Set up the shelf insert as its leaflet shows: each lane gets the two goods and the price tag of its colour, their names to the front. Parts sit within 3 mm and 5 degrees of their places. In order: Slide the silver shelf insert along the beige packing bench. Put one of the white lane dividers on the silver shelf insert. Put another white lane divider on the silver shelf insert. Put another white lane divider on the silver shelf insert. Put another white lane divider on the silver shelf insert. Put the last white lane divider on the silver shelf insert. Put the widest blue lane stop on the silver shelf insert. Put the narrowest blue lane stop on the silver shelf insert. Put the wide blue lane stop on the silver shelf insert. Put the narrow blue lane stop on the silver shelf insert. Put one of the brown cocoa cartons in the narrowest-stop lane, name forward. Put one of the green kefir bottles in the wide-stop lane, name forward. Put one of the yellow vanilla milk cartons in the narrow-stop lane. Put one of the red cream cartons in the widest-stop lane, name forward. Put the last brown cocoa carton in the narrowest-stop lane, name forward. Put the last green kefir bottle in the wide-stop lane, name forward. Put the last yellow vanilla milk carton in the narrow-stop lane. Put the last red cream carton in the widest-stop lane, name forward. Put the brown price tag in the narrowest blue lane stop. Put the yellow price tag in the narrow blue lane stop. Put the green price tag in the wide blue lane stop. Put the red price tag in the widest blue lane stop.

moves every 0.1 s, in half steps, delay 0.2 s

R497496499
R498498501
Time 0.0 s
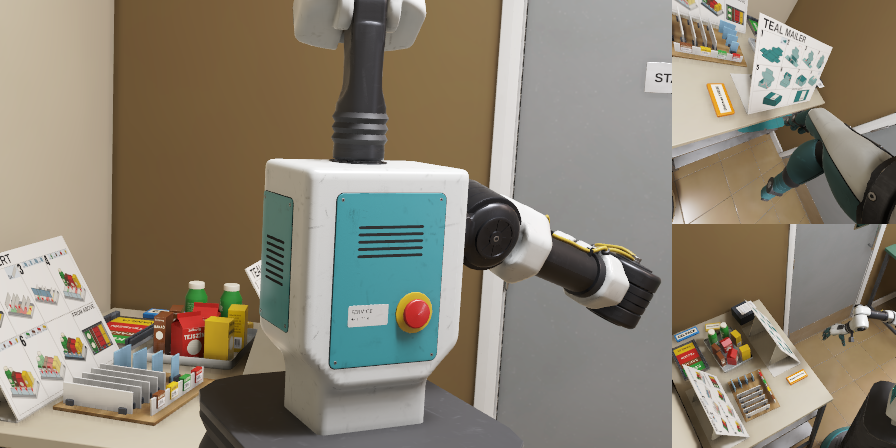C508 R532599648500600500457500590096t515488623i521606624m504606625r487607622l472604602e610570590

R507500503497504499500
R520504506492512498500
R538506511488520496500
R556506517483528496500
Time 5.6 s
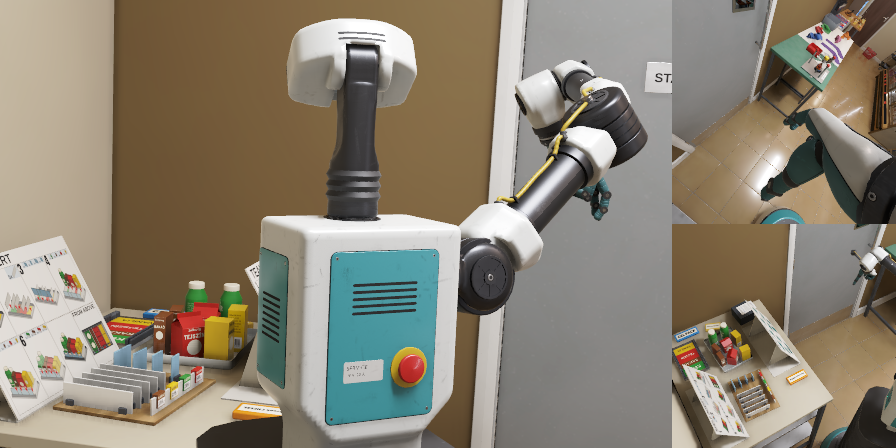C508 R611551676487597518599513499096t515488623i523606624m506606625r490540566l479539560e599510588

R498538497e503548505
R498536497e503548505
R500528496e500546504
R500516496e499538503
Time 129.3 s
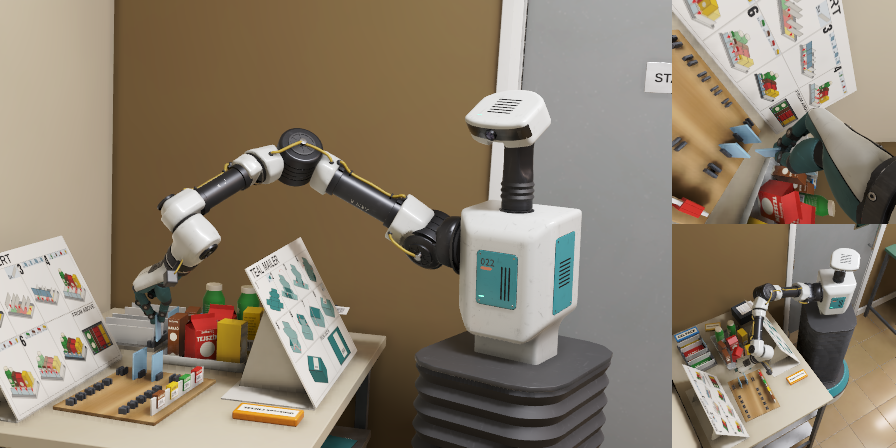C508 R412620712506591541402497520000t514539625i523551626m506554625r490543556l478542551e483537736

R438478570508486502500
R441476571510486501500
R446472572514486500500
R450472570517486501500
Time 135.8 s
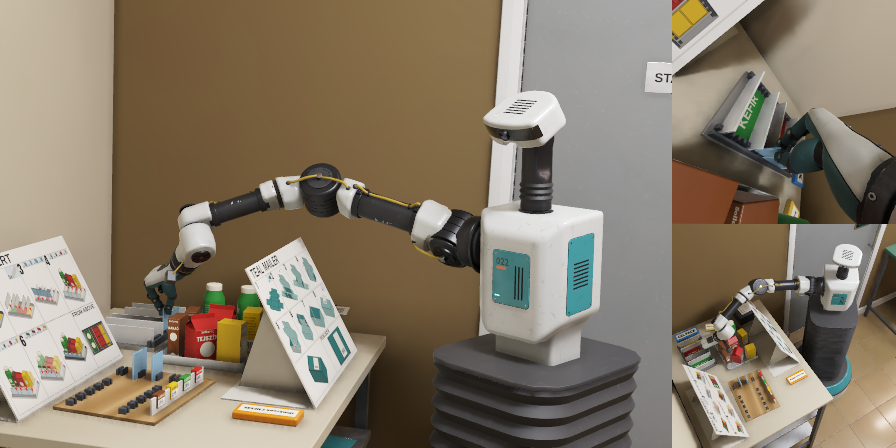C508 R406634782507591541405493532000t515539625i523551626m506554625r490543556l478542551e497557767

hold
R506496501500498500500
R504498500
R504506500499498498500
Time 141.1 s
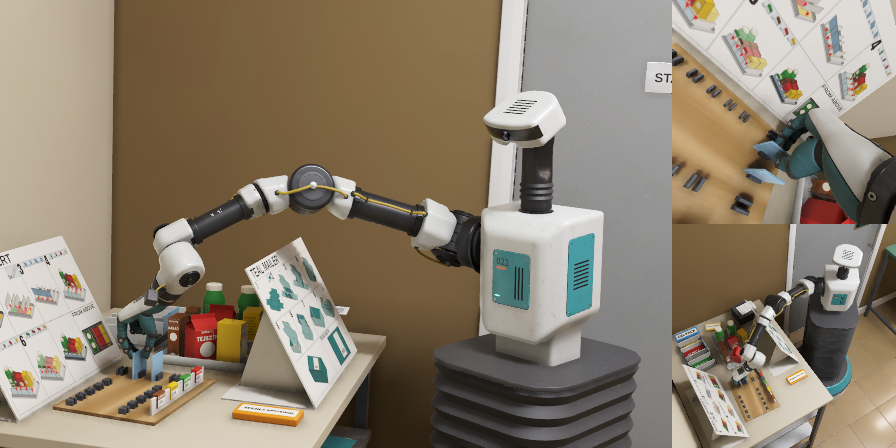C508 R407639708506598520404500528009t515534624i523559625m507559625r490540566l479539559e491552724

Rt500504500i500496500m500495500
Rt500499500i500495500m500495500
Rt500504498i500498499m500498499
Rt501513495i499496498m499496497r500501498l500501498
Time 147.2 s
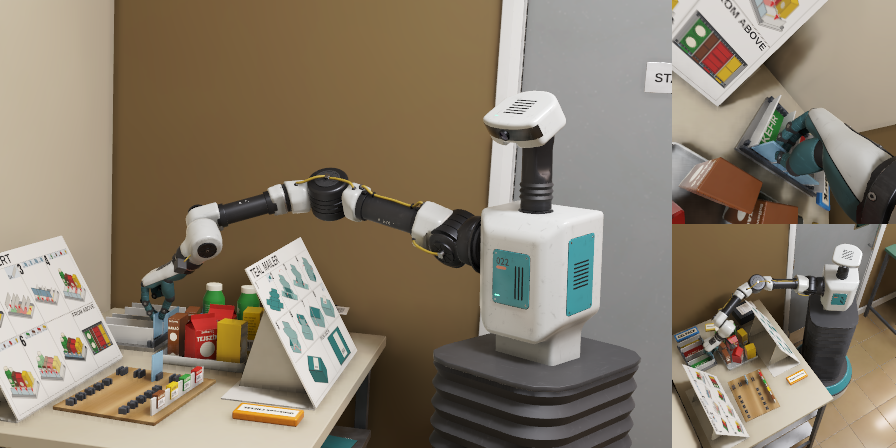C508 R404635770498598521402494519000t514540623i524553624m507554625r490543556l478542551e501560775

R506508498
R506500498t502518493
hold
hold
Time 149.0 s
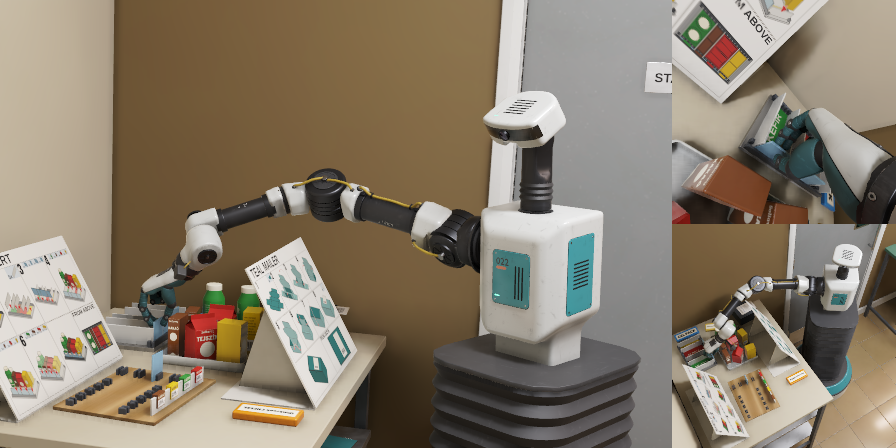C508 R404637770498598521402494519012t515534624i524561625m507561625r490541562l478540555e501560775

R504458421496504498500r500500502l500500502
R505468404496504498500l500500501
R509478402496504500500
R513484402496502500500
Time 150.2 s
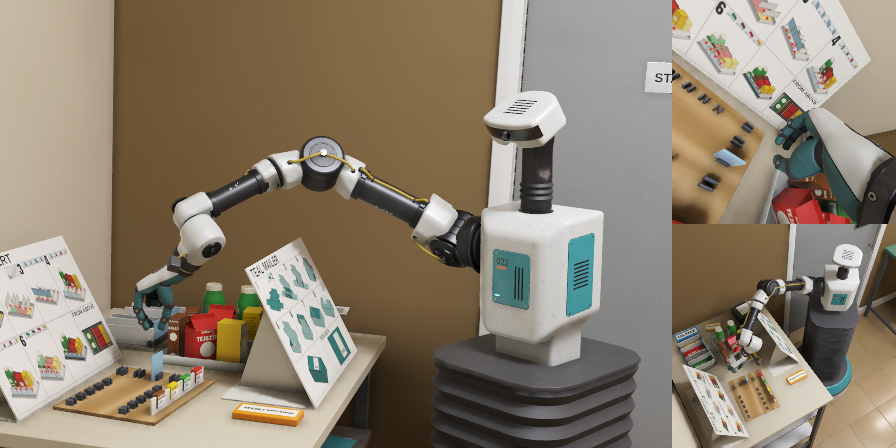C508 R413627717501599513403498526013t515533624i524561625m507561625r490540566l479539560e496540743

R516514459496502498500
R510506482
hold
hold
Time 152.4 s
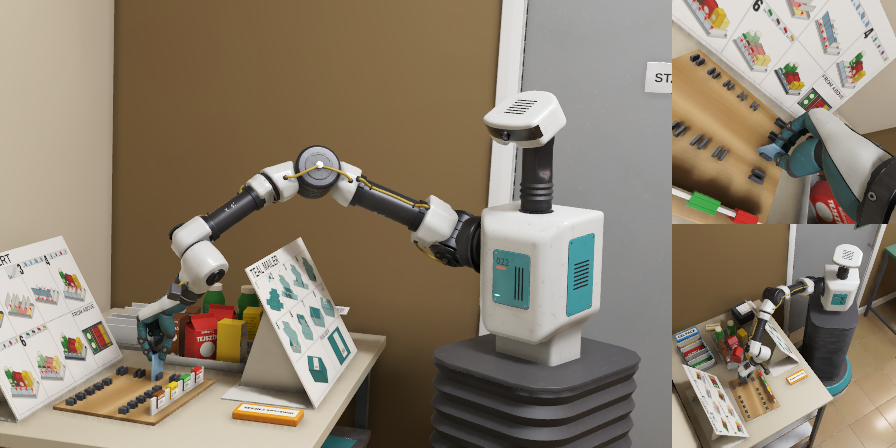C508 R416639705503599510404500528003t515537624i524555625m507554626r490540566l479539560e493544729

Rt502516494i498495497m499493496r500500497l500500497
Rt503522491i498493496m499491495l501500497
Rt502520492r500500497
Ri498491496m499490495r500500497l501501498
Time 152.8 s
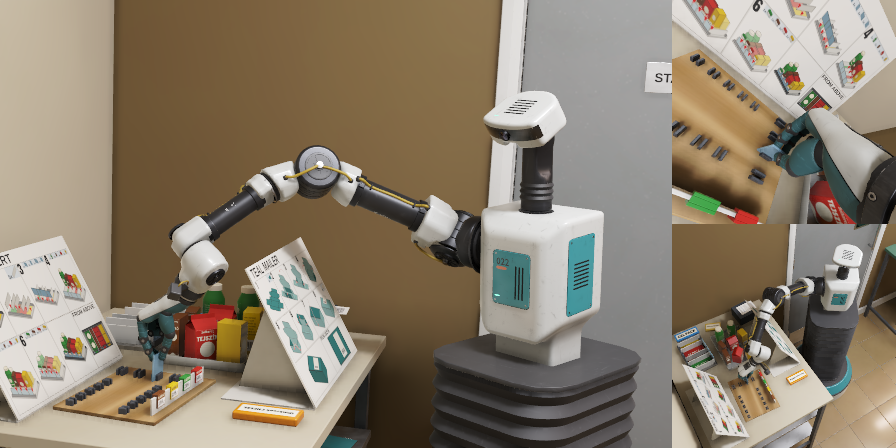C508 R416639705503599510404500528000t515538624i524553625m506552625r490540565l478539558e493544729

Rl501500498
Rr500500497l500500498
Rl500500498
Rr500501497l500500498
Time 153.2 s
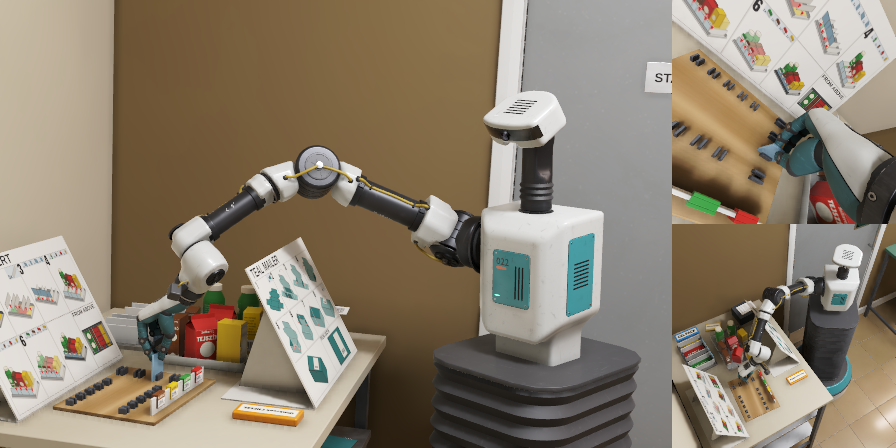C508 R416639705503599510404500528000t515539624i524553625m505552625r490540561l479540555e493544729

hold
R502496499r500501498l500501498
hold
R502496499
Rt501519492r499501499l500501499
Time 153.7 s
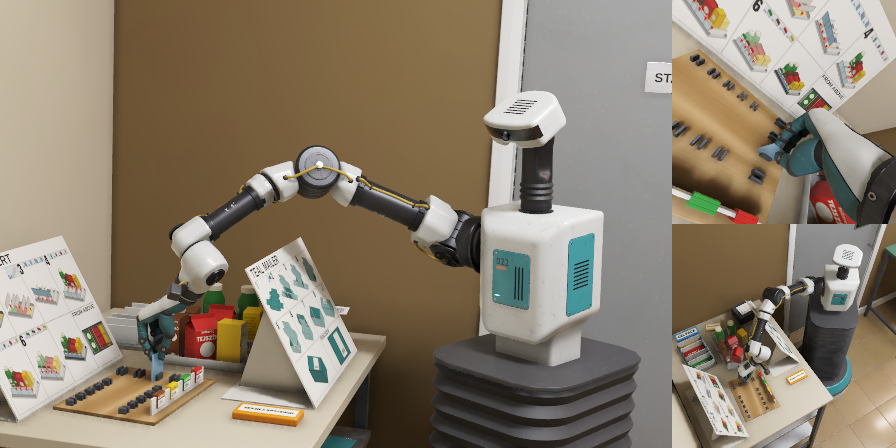C508 R416639705503599510404500528000t515539624i524553625m505552625r490541558l479540552e493544729

hold
R503492501
R502476499r500501499
R500456500
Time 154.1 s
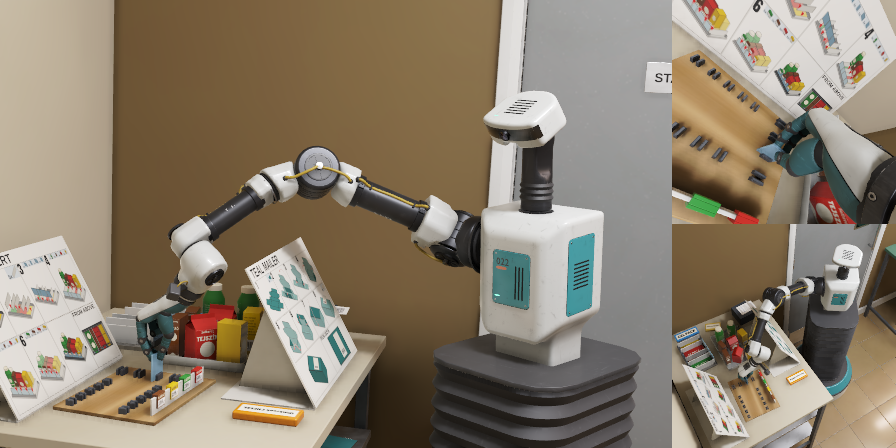C508 R416639705503599510404500528000t514539624i524553625m505552625r490542556l478542551e493544729

R495444508502490503500
R487440518503478505500
R480440532505470504500
R474442541505468504500
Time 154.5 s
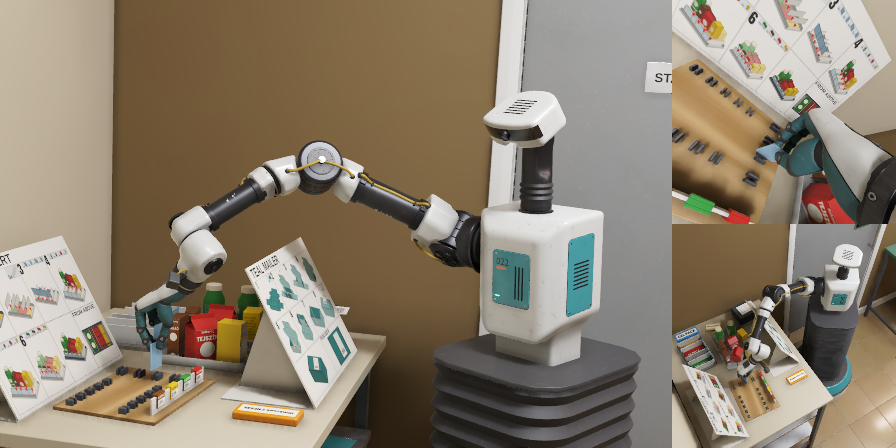C508 R415631705502599511403499526000t514539624i524553625m505552625r490543556l478542551e495541732

R476448544509470504500
R478450543512470504500
R480454539515472502500
R484460534517476501500
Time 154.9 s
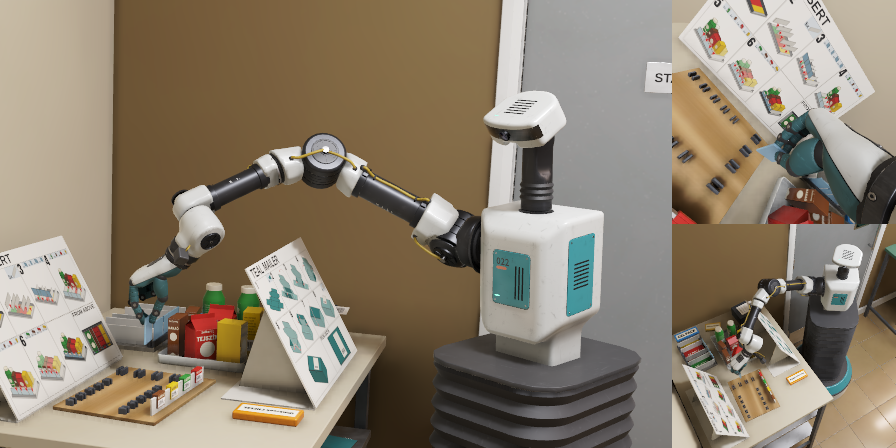C508 R408619714496599516400495501000t514539624i524553625m505552625r490543556l478542551e497538746

R487468527520480502500
R491474523517484501500
R496484512510490501500
hold
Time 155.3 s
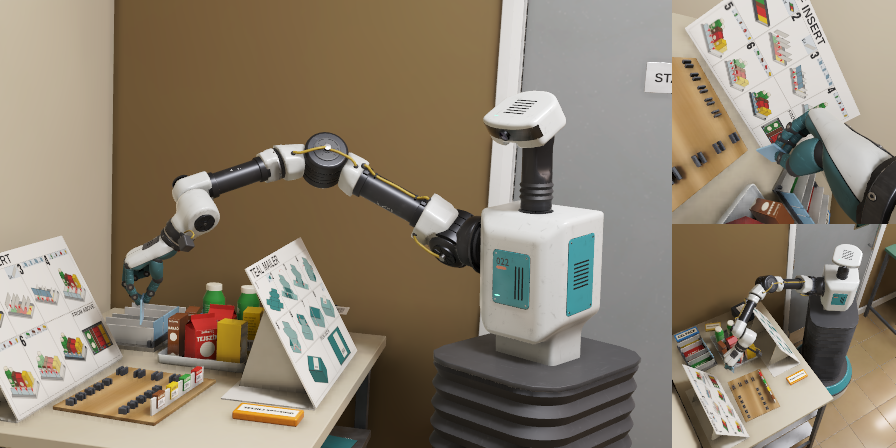C508 R404612721492596526401495485000t514539624i524553625m505552625r490543556l478542551e498539749

hold
hold
B500499496
B501494484
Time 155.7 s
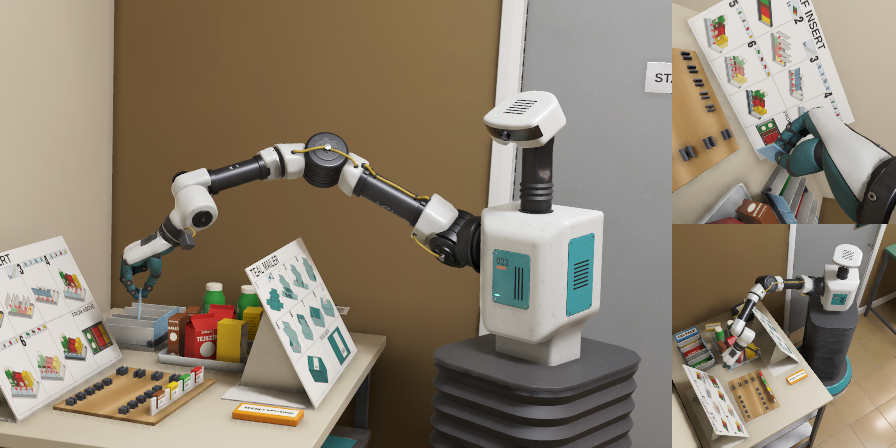C508 R403611723490595530402496481000t514539624i524553625m505552625r490543556l478542551e498539749

B502488467
B503483452
R502500506 B504480441
B504477435
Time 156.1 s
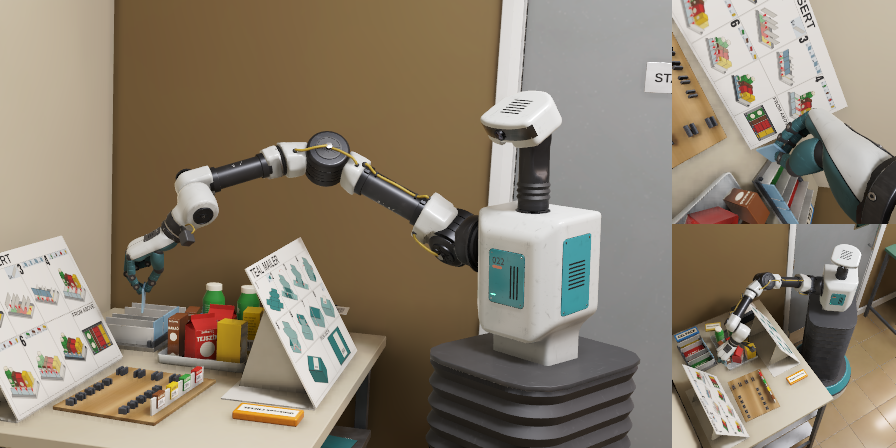C508 R402611738492595531401496487000t514539624i524553625m505552625r490543556l478542551e498539756

B503477434
Rt500519492r500501500 B503479438
B503482447
B502486461
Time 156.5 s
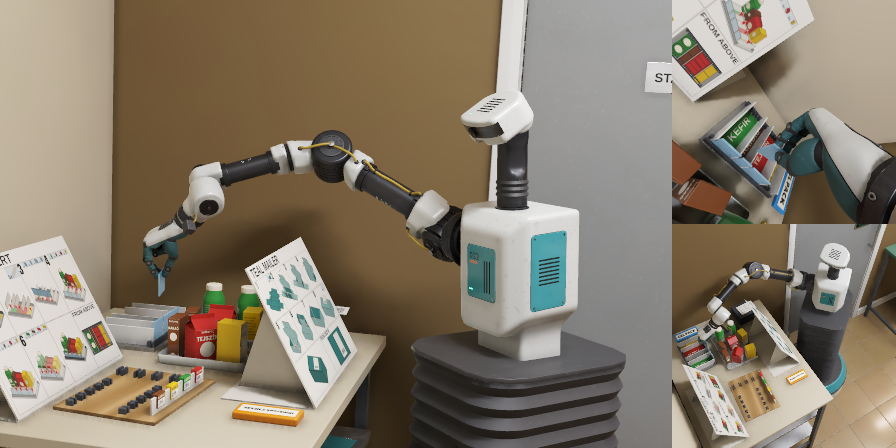C508 R405611784498595531400496507000t514539624i524553625m505552625r490543556l478542551e503539782

B501493478
hold
hold
hold
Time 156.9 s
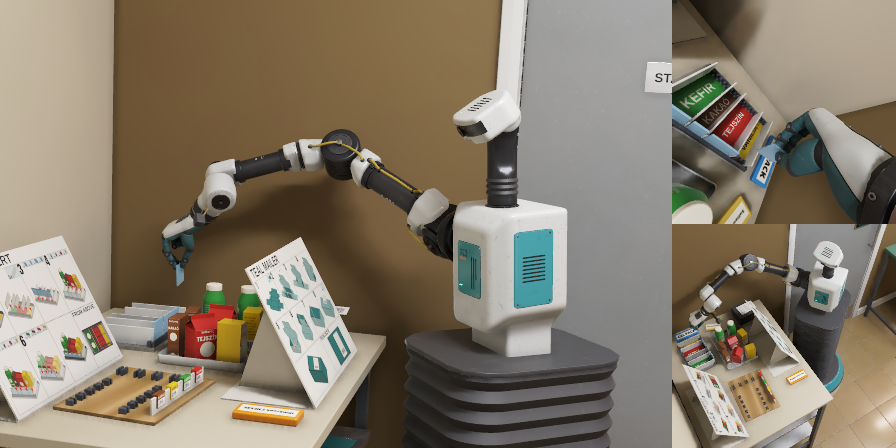C508 R410611807501595531401496517000t514539623i524553625m505552625r490543556l478542551e508538798

hold
hold
hold
hold
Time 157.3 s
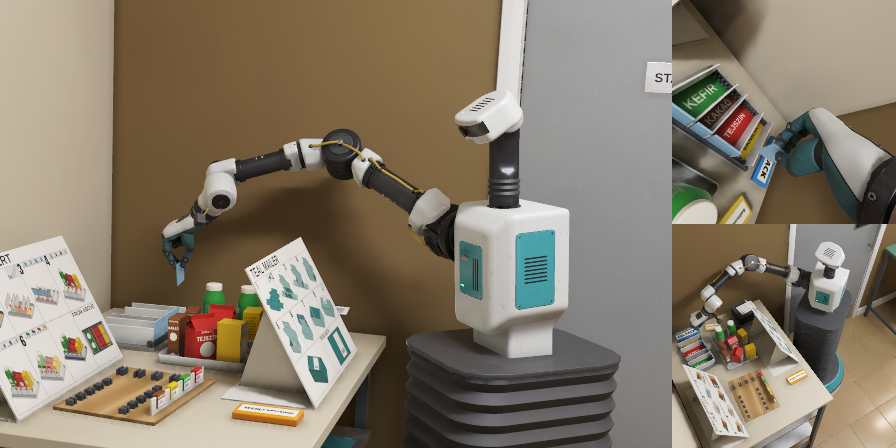C508 R410611806501595531401496516000t514539623i524553625m505552625r490543556l478542551e508539798

hold
R508520502493500504500
R512546507489502505500
R511558510497500502500
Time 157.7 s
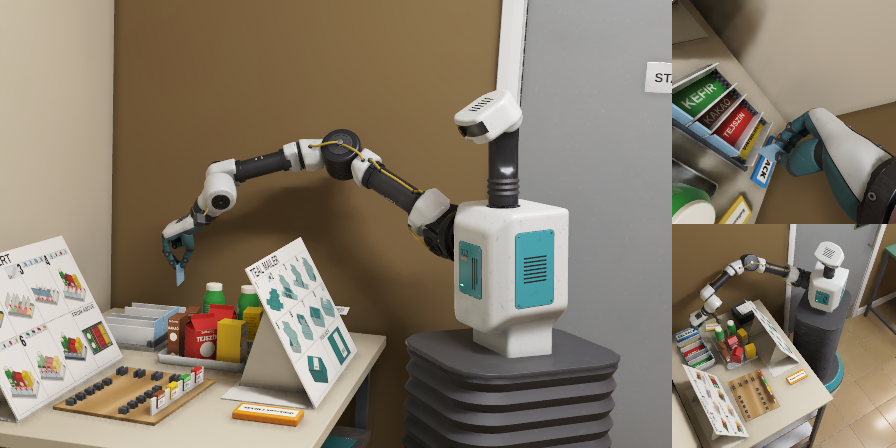C508 R410611806501595531401496516000t514539623i524553625m505552625r490543556l478542551e508539798

R507548503509500499500
R504526500
R504504495504500500500
hold
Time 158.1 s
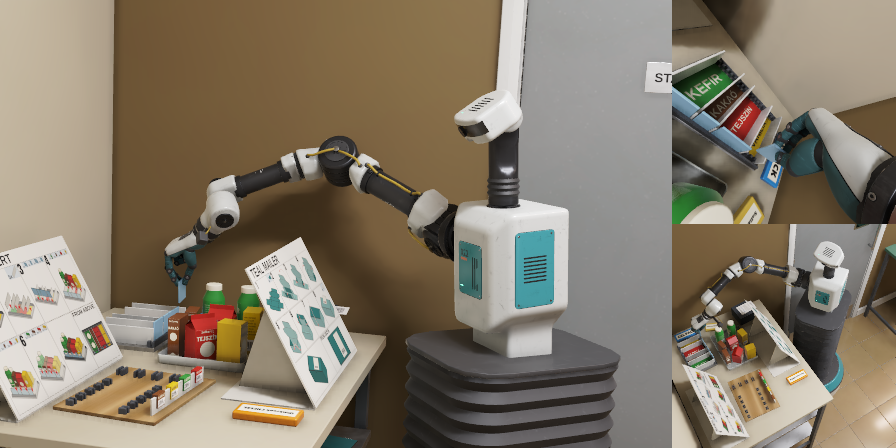C508 R411623807500595531402495517000t514539623i524553625m505552625r490543556l478542551e507543799

hold
hold
hold
R502508499503498498500
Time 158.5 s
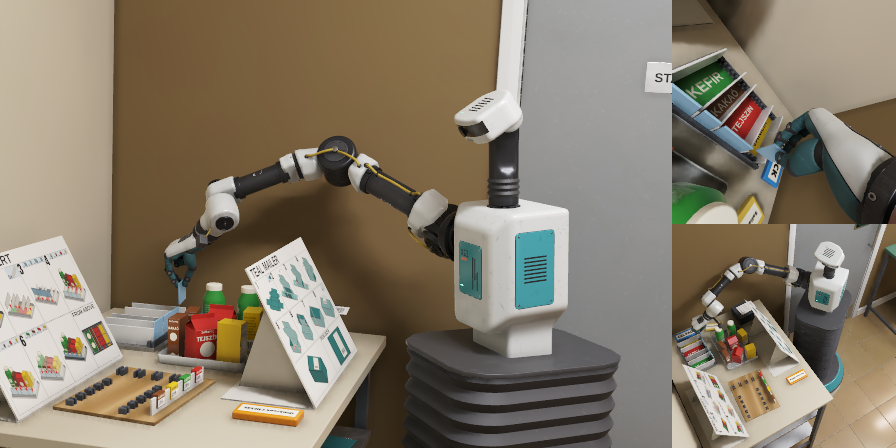C508 R411623807500595531402495517000t514539623i524553625m505552625r490543556l478542551e506543798

R501518497504498495500
R501518497504498495500
R503514498
R505510497
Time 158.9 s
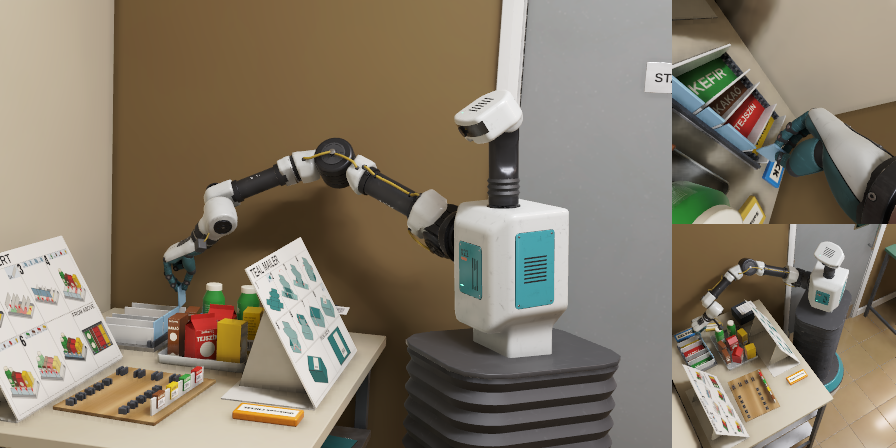C508 R411626807503594533401497516000t514539623i524553625m505552625r490543556l478542551e504544796

R505510497
R503506498497500502500
R504502500494500502500
R506500501494500502500
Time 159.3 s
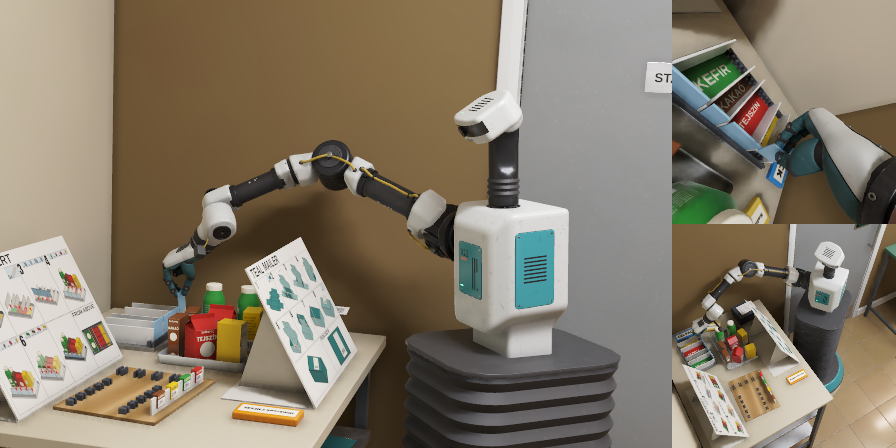C508 R411629807503594533401497515000t514539623i524553625m505552625r490543556l478542551e503545796

R504500502494500502500
R505502504491500501500
R506506506488500503500
R506506510484500505500
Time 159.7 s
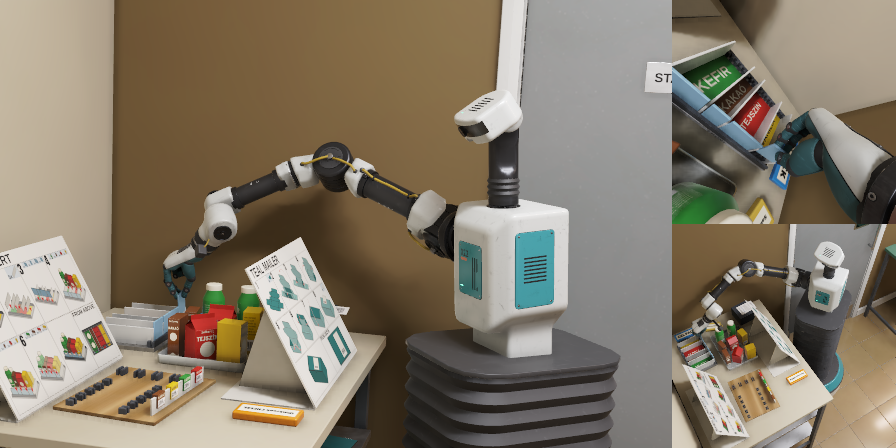C508 R411630807502596529401497515000t514539623i524553625m505552625r490543556l478542551e504546798

R506506510483500504500
R505506508485500502500
R506504506488500503500
R506500501492500503500
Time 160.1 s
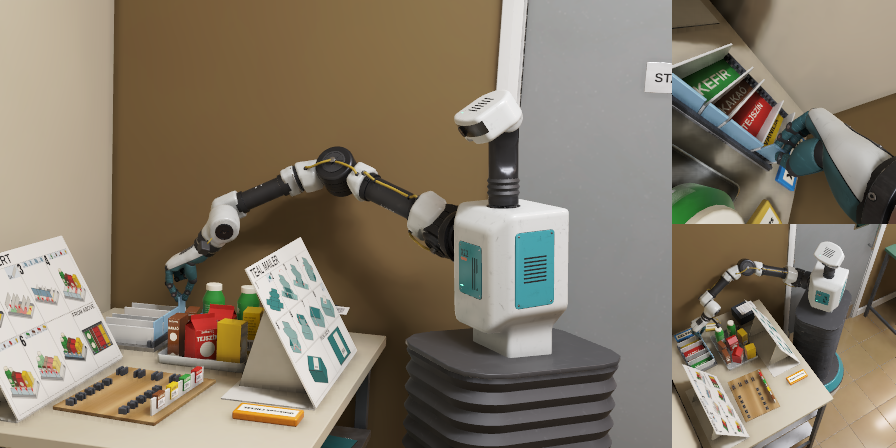C508 R411632809500598518401497516000t514539623i524553625m505552625r490543556l478542551e506549803

hold
hold
hold
R504496500
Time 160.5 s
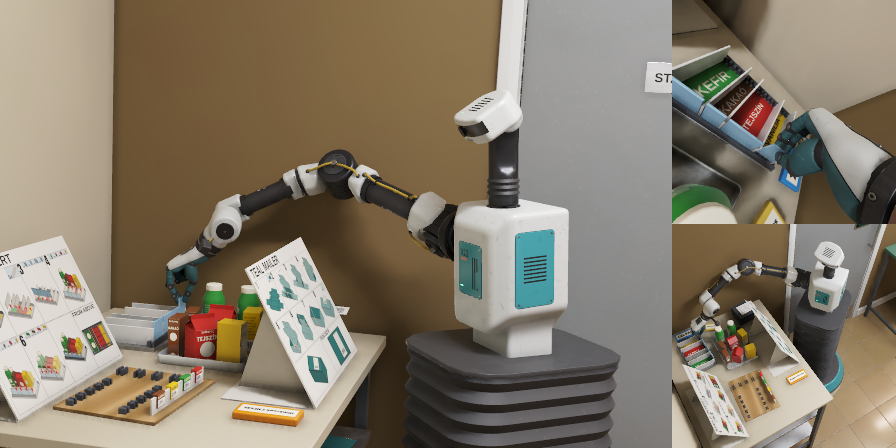C508 R411633810499599513401497516000t514539623i524553625m505552625r490543556l478542551e507551805

hold
R504502500
R505510497
R505516497
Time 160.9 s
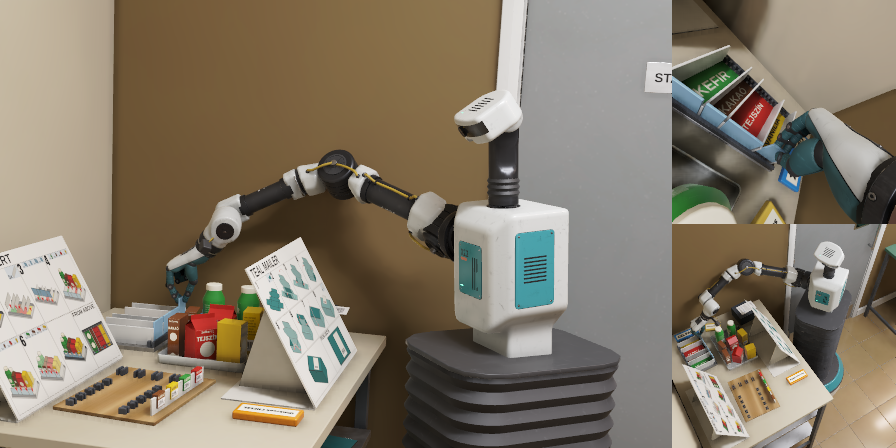C508 R411633810499599513401497516000t514539623i524553625m505552625r490543556l478542551e507551805

R503518498
R504514500
R505504497
R505498497
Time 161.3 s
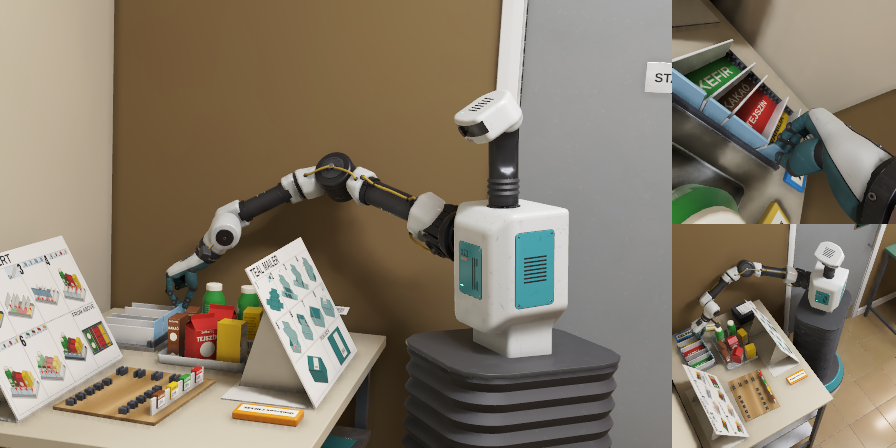C508 R411638810499599513401497516000t514539623i524553625m505552625r490543556l478542551e506553804

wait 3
Rt500514494i498493497m500492496
Rt500505498i499498499m500497499
Rt500499500i500501500m500501500
Rt500497500i501503500m500503500
